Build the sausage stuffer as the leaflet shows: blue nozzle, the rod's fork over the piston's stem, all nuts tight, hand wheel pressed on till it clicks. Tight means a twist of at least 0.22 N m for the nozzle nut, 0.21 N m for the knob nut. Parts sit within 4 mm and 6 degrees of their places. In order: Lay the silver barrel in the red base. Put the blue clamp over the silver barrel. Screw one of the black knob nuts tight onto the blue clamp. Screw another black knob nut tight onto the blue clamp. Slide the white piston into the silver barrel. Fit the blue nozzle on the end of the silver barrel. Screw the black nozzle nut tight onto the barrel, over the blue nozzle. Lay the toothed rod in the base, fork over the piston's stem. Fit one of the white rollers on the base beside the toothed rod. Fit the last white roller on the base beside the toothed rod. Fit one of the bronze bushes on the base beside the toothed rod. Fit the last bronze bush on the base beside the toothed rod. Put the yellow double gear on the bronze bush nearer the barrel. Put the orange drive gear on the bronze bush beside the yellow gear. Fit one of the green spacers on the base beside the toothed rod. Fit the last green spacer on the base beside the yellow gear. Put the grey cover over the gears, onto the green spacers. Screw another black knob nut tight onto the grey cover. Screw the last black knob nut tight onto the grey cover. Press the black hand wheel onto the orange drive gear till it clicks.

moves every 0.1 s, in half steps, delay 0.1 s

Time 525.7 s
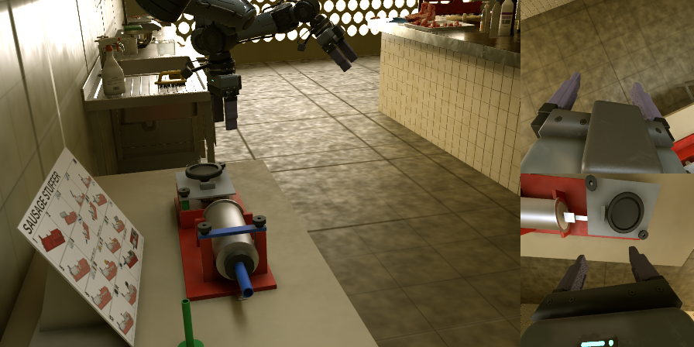C521 R472599579500600500456500590075e454513511 L568580671562577485465510407094e453561713

hold
hold
hold
hold
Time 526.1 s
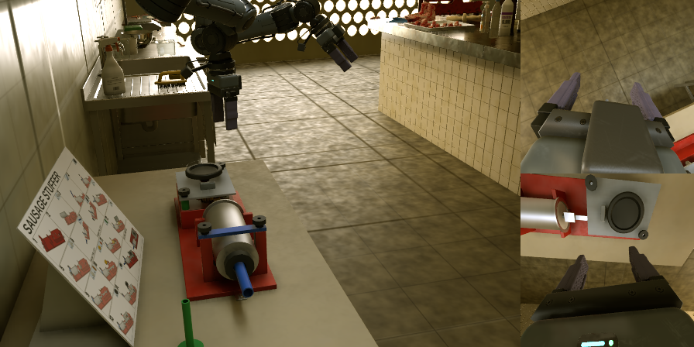C521 R472599579500600500456500590075e454513511 L568580671562577485465510407094e453561713

hold
hold
hold
hold
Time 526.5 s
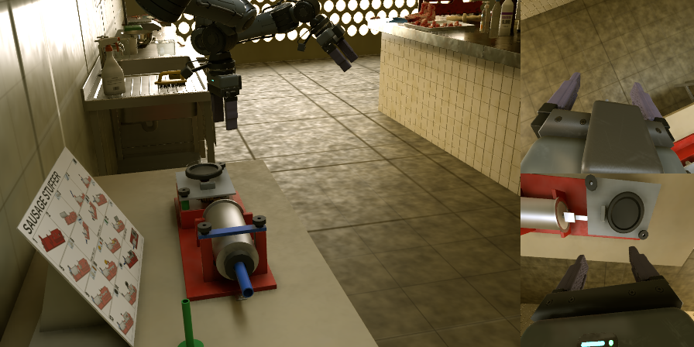C521 R472599579500600500456500590075e454513511 L568580671562577485465510407094e453561713

done
